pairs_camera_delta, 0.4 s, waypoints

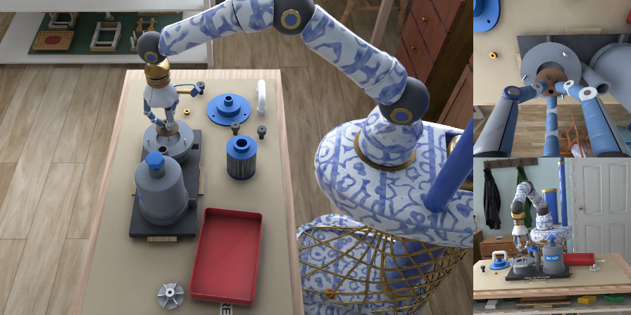R -194 -99 1227, -1 62 79, -51 67 -53, 14, tips 0 -16 147, 11 7 146, -13 7 146. Base. Camera 1874, 0 -62 -78

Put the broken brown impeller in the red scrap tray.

position x=+42 y=+19 z=-33 grip=-14 thumb thumb_x=-1 thumb_y=+13 thumb_z=-5 index index_x=-7 index_y=-11 index_z=-6 middle middle_x=+11 middle_y=-9 middle_z=-7
